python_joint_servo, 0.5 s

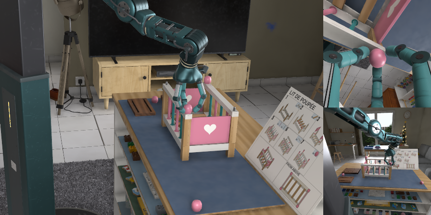R joints 74 53 28 22 -106 40, 254 -489 205, -3 -12 -99, -39 -91 12, 33, tips 0 -24 152, 22 13 152, -21 12 151. Torso joints 834. Base. Camera -783 -1602 795, 59 72 -36, 78 -63 4
arm.servo_j([1.289, 0.927, 0.491, 0.385, -1.854, 0.702])
arm.gripper.move(0.033)
arm.move_thumb(0.000, -0.024, 0.152)
arm.move_index(0.022, 0.013, 0.152)
arm.move_middle(-0.021, 0.012, 0.151)
torso.move(0.834)
base.move(0.000, 0.000, 0.000)

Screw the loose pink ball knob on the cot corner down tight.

arm.servo_j([1.287, 0.940, 0.465, 0.379, -1.847, 0.688])
arm.gripper.move(0.036)
arm.move_thumb(0.000, -0.026, 0.153)
arm.move_index(0.023, 0.013, 0.152)
arm.move_middle(-0.023, 0.014, 0.152)
